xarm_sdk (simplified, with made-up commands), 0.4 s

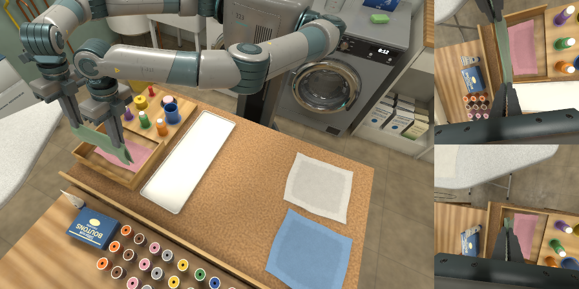R 742 -301 1003, 20 2 -98, -98 -7 -20, 5. L 728 -136 1004, 20 2 -98, -98 -8 -20, 5. Base. Camera 921 319 1585, -49 -29 -82, -53 85 2
right.set_servo_cartesian([742.4, -301.1, 1002.7, -168.5, 0.1, -85.8])
right.set_gripper_position(33)
left.set_servo_cartesian([727.9, -135.5, 1004.3, -168.5, 0.2, -85.4])
left.set_gripper_position(33)
base.move(0.0, 0.0, 0.0)

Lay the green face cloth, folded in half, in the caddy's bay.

right.set_servo_cartesian([743.2, -309.1, 945.9, -168.1, 0.1, -85.8])
right.set_gripper_position(35)
left.set_servo_cartesian([729.2, -143.0, 948.1, -168.0, -0.1, -85.5])
left.set_gripper_position(35)
